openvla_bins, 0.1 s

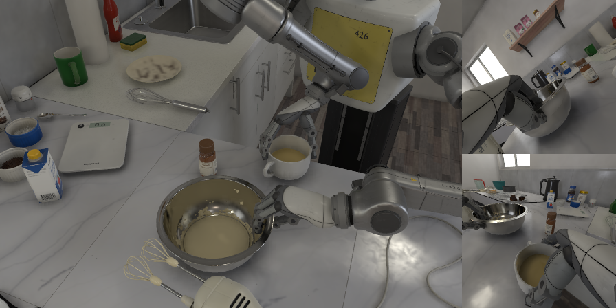R 150 2 1001, 2 99 17, -100 1 1, 104, tips 10 -4 133, 26 116 131, 7 115 134, -11 112 131. L 67 136 814, -59 54 60, 79 55 28, 0, tips 17 -40 134, 24 -57 135, 6 -55 135, -11 -58 131. Camera 711, -1 -76 -65

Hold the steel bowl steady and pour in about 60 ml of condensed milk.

127 125 124 128 128 128 218 128 128 128 128 128 128 128 128 128 128 128 128 128 128 128 128 128 128 0 128 128 128 128 128 128 128 128 128 128 128 128
